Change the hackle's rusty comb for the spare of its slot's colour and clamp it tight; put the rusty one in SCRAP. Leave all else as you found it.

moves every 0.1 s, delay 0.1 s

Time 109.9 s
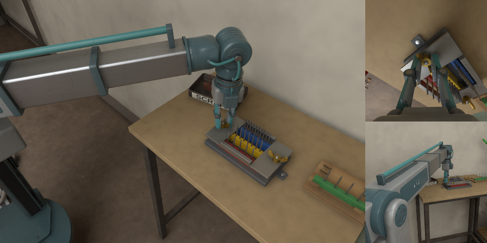C545 R522638388500600500599500511017e498583384

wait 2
R500498500500513500500
R500498500500523500500
R500498500500522500500
R500498500500515500500
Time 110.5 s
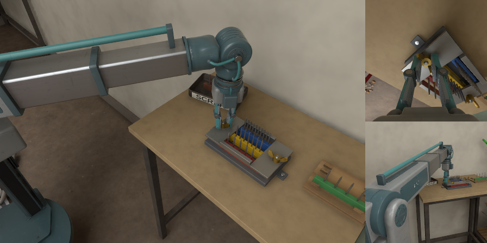C545 R522638388500600500600500501017e498583384

hold
hold
hold
hold
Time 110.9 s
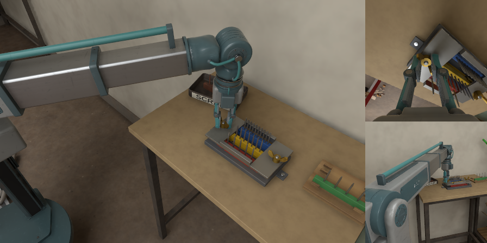C545 R522638388499600500600501491018e498583384

R500498500500503500515
hold
hold
R500499500
hold
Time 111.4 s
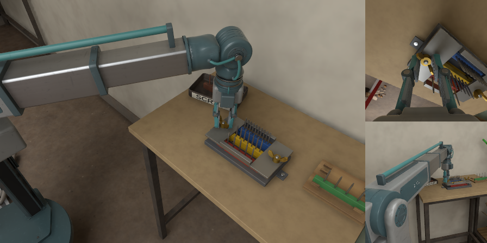C545 R522637388500600500599500489028e498582384

hold
R500494500
R500482500
R498467499500500498507
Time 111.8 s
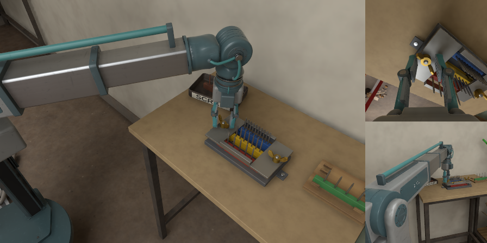C545 R522636388499600500599501488033e498581384

R493452499501500494500
R485447498502500489520
R477451496503500484500
R472460495503500480527
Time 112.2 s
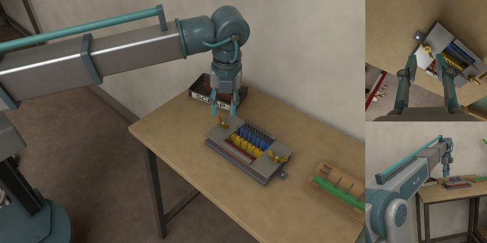C545 R519621387507600501599493488044e488567382

R469470495504500478500
R468477495504500477515
R468482495504500476500
R469486495503500476520
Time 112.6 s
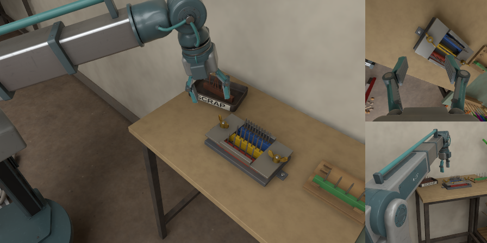C545 R511612386529596505595472488071e470563380

R470489495503500477500
R473493496503500480512
R478495496503500484500
R485497497502500489500
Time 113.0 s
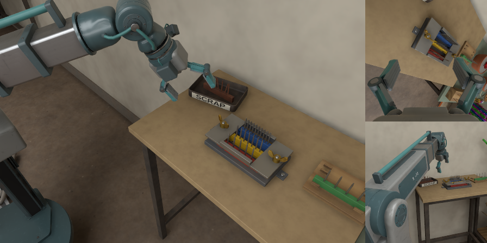C545 R499607384555583508583446486096e442567375

hold
hold
hold
hold
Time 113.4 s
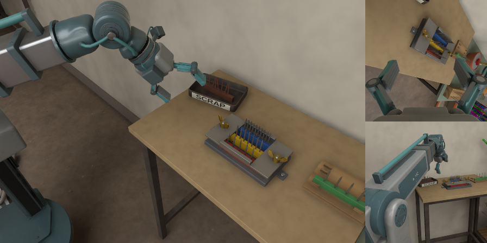C545 R497607384561579509579441485096e438568375

hold
hold
R500501501
R500502501
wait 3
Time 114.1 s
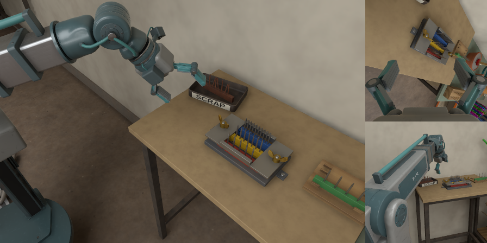C545 R497607384561579509579441485096e438569375

hold
hold
hold
hold
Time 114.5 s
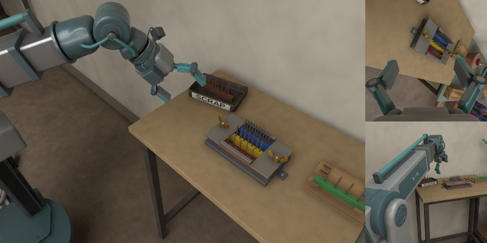C545 R497607384561579509579441485096e438569375

hold
hold
hold
hold
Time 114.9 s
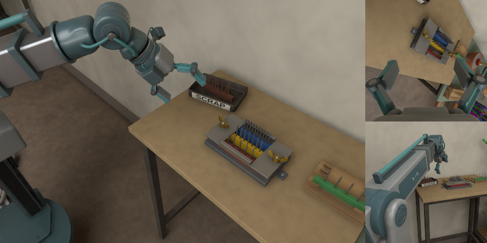C545 R497607384561579509579441485096e438569375

done
